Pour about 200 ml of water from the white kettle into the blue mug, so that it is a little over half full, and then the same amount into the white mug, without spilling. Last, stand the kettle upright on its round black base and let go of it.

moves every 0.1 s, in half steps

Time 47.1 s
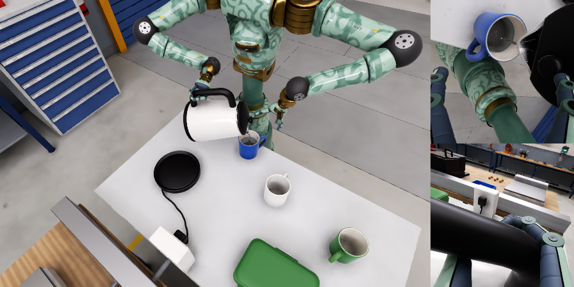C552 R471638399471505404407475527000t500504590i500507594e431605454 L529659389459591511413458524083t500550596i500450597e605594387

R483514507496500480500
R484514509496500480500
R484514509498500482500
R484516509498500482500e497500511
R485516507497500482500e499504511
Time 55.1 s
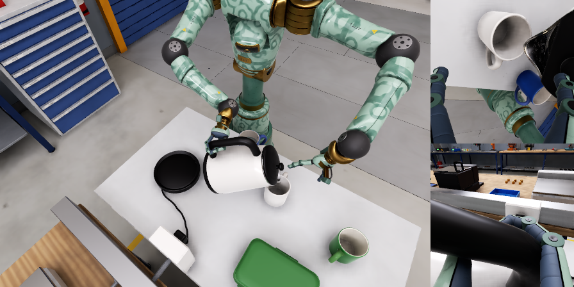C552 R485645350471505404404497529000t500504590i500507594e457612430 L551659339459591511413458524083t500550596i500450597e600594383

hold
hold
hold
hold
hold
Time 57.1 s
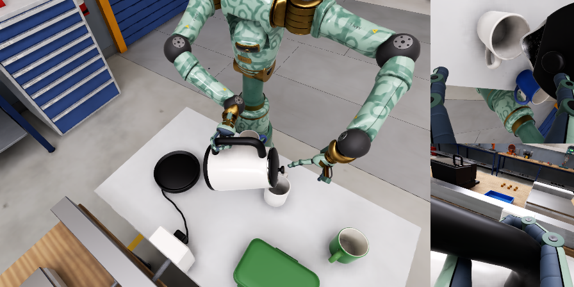C552 R490640349470504405407475528000t500504590i500507594e460608427 L551658339459591511413458524083t500550596i500450597e601593383

R513480500504500507500 L488496508
R511478501504500507500e513480488 L484498509
R509480501504500505500e513476488 L484498509
R507482502504500505500e515478487 L485496507
R503484503504500505500e510480491 L485496507
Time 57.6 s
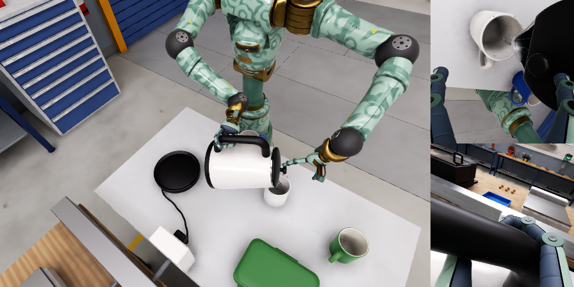C552 R493636348470504405410466527000t500504590i500507594e463603424 L547658340459591511413458524083t500550596i500450597e600593382

R503486503503500503500e508486493 L484498509e488494489
R503486503503500501500 L486498509
L492496507
hold
hold
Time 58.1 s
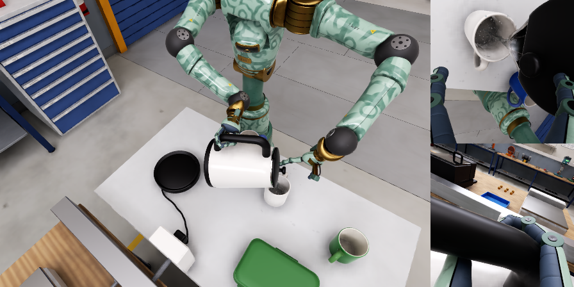C552 R493635348470504405411464527000t500504590i500507594e463601423 L544658341459591511413458524083t500549596i500450597e598593382

hold
hold
R501492504502500499500
R503490503
R505490503502500499500
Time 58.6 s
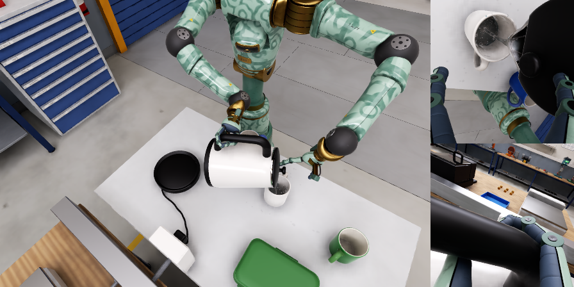C552 R493634348470504405411462526000t500504590i500507594e464600423 L544658341459591511413458524083t500549596i500450597e599593382

R505490503502500499500 Lt500501500
R505490503503500501500
R503488503
hold
Lt500503499
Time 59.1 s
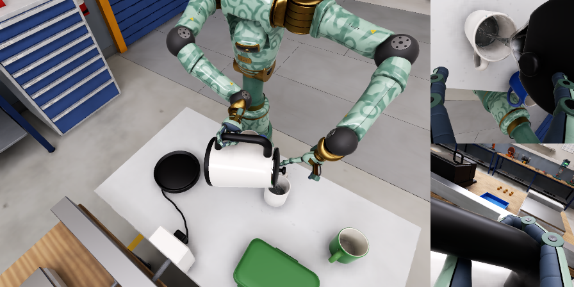C552 R494633347470504405412460526000t500504590i500507594e464599423 L544658341459591511413458524083t500548597i500450597e599593382

hold
hold
hold
R504494505501500497500 Lt500503498
R506492505502500499500 Lt500504498
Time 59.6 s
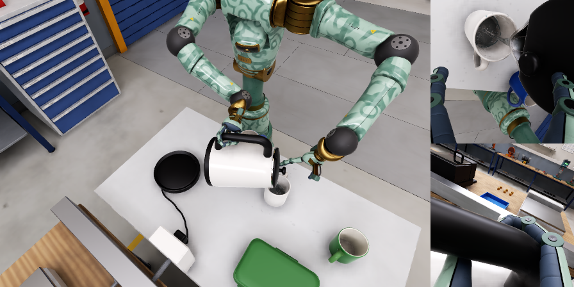C552 R495633347470504405412460526000t500504590i500507594e464599423 L544658341459591511413458524083t500548597i500450597e599593382

R505490503e514492491
R505490503502500499500e514490491
Lt500505498
Lt500506497
hold
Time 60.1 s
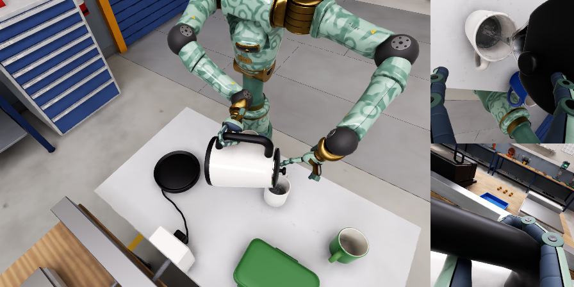C552 R495633347470504405413458526000t500504590i500507594e466598422 L545658341459591511413458524083t500547597i500450597e599593382

Lt500507497
hold
Lt500507497
Lt500507497
hold
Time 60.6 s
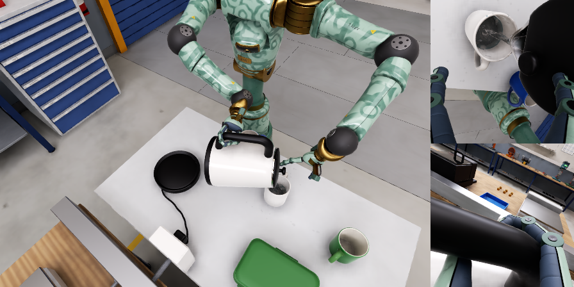C552 R495633347470504405413458526000t500504590i500507594e466598422 L545658341459591511413458524083t500549597i500450597e599593382

R499498504500500494500 Lt500507497
Lt500507497
R501498504500502494500
hold
hold
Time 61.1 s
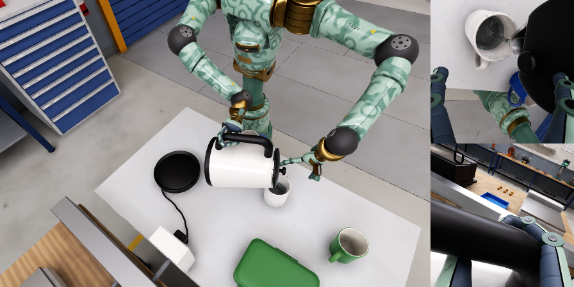C552 R495633347470504405412460526000t500504590i500507594e466598422 L545658341459591511413458524083t500549597i500450597e599593382

hold
hold
hold
Lt500507496
hold
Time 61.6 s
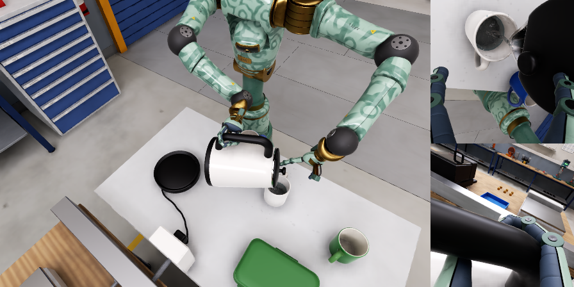C552 R495633347470504405412460526000t500504590i500507594e466598422 L545658341459591511413458524083t500549596i500450597e599593382

hold
hold
Lt500507497
hold
hold
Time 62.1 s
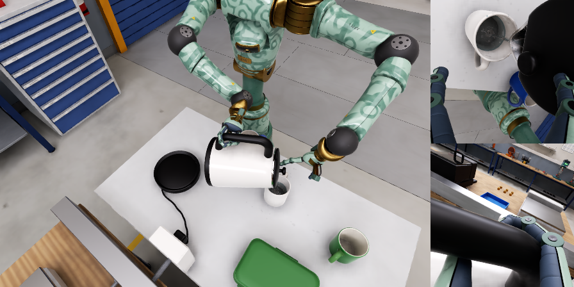C552 R495633347470504405412460526000t500504590i500507594e466598422 L545658341459591511413458524083t500549596i500450597e599593382

hold
hold
hold
hold
R501494504501500496500
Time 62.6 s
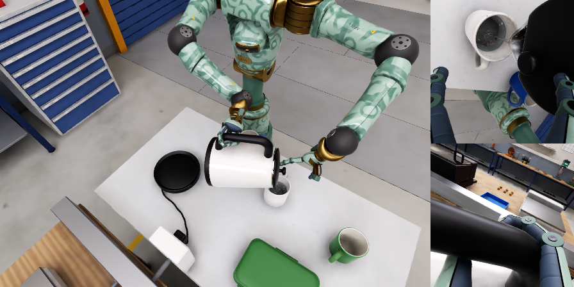C552 R495633347470504405412460526000t500504590i500507594e466598422 L545658341459591511413458524083t500550596i500450597e599593382

R497500505500500492500
R496506508498500488500 Lt500507497
R494510506498500486500
R494512506497502484500
R492512507497502484500 L501496504
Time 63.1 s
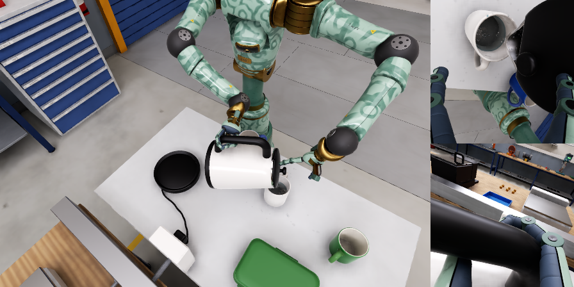C552 R493637348470504405409468527000t500504590i500507594e464601423 L545658341459591511413458524083t500552596i500450597e599593382

R490510507497500484500 L507496502
R488512508497500484500 L515494500t500503498
R486512509498500486500 L520494498t500499500
R486512509500500485500 L522492497t500495502
R486510509498500486500 L520492498t500495502
